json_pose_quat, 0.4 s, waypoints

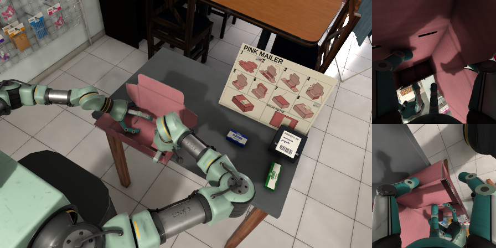R 491 -118 874, 19 21 -96, -55 83 7, 89, tips 0 -43 147, 54 31 148, -44 28 147. L 569 44 854, 47 -69 -55, 82 57 -2, 103, tips 0 62 147, 48 -28 146, -54 -31 147. Base. Camera 29 -412 1753, 55 26 -80, 51 -86 7
{"right": {"position": [0.491, -0.118, 0.874], "rotation": [0.124, -0.279, 0.949, 0.073], "gripper": 0.089, "thumb": [0.000, -0.043, 0.147], "index": [0.054, 0.031, 0.148], "middle": [-0.044, 0.028, 0.147]}, "left": {"position": [0.569, 0.044, 0.854], "rotation": [0.415, 0.407, 0.782, -0.226], "gripper": 0.103, "thumb": [0.000, 0.062, 0.147], "index": [0.048, -0.028, 0.146], "middle": [-0.054, -0.031, 0.147]}, "base": [0.000, 0.000, 0.000]}

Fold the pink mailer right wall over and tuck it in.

{"right": {"position": [0.496, -0.117, 0.857], "rotation": [0.052, -0.274, 0.960, 0.016], "gripper": 0.074, "thumb": [0.000, -0.038, 0.146], "index": [0.053, 0.031, 0.148], "middle": [-0.033, 0.019, 0.146]}, "left": {"position": [0.567, 0.049, 0.831], "rotation": [0.413, 0.412, 0.783, -0.215], "gripper": 0.130, "thumb": [0.000, 0.060, 0.147], "index": [0.098, -0.038, 0.129], "middle": [-0.053, -0.030, 0.146]}, "base": [0.000, 0.000, -0.001]}
